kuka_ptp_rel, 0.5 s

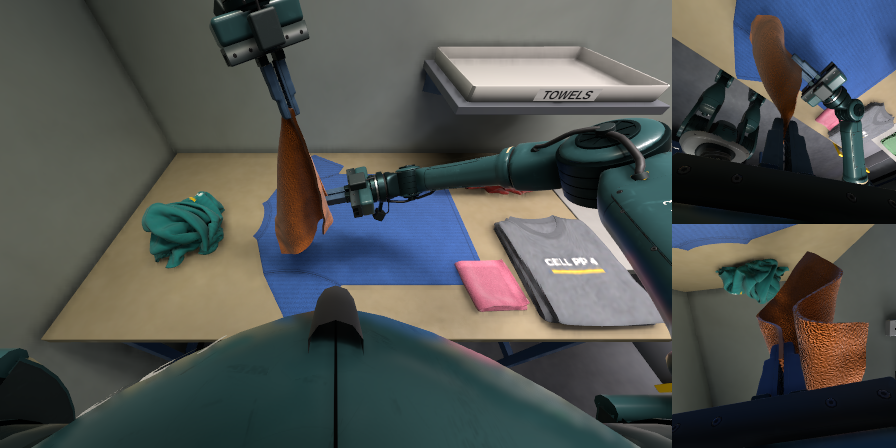R joints 87 21 -128 70 -150 -48 45, 515 38 1027, -5 97 -22, -99 -8 -11, 3. L joints 124 23 -112 75 138 -87 75, 484 73 1254, -15 -26 -95, 49 -86 16, 4. Torso joints 500. Base. Head 0 50. Camera 106 0 1424, 64 0 -77, 0 -100 0

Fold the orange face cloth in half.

R: PTP_REL {A1 -2.95, A2 9.23, A3 8.32, A4 16.01, A5 8.82, A6 22.20, A7 -8.84}
R: GRIP(0.3)
L: PTP_REL {A1 -2.24, A2 -4.75, A3 1.04, A4 -7.87, A5 -1.19, A6 -6.72, A7 -17.43}
L: GRIP(0.0)
SET_torso({t1 -0.8})
